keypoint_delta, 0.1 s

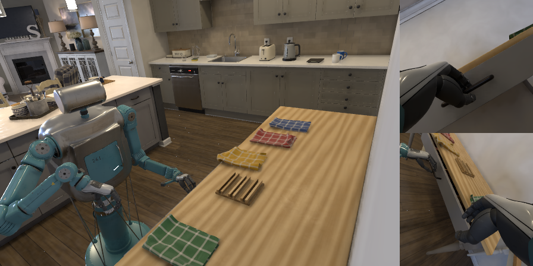R -441 675 807, 8 100 -5, 100 -8 -2, 34, tips 15 22 124, 21 71 126, 4 71 125. L -131 843 1070, 49 52 -70, -44 84 31, 9, tips 16 -32 124, 21 -58 126, 4 -55 125. Base. Camera 1616, -5 43 90, 99 11 0

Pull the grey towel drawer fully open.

Rt500500500i500500500m500501500 L500500500502496498497505502t499496500i500500499m500505500 B500500500
